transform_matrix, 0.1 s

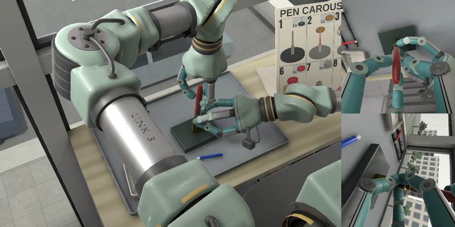R 497 15 73, 47 82 -34, 58 1 82, 5, tips 0 -4 144, 5 4 146, -18 11 146. L 505 12 160, 1 3 -100, 35 -94 -3, 23, tips 0 19 147, 17 -10 147, -17 -10 147. Base. Camera -8 326 832, 57 -26 -78, -44 -90 -2
right matrix: -0.670 0.578 0.466 0.497 0.576 0.008 0.818 0.015 0.469 0.816 -0.338 0.073; gripper: 0.005; thumb: 0.000 -0.004 0.144; index: 0.005 0.004 0.146; middle: -0.018 0.011 0.146
left matrix: 0.938 0.346 0.013 0.505 0.345 -0.938 0.034 0.012 0.024 -0.027 -0.999 0.160; gripper: 0.023; thumb: 0.000 0.019 0.147; index: 0.017 -0.010 0.147; middle: -0.017 -0.010 0.147
base: 0.000 0.000 0.000

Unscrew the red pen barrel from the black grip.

right matrix: -0.670 0.579 0.465 0.496 0.575 0.008 0.818 0.015 0.470 0.815 -0.338 0.073; gripper: 0.037; thumb: 0.000 0.024 0.123; index: -0.031 -0.017 0.108; middle: 0.018 -0.011 0.115
left matrix: 0.971 -0.239 0.016 0.505 -0.239 -0.970 0.036 0.012 0.007 -0.038 -0.999 0.160
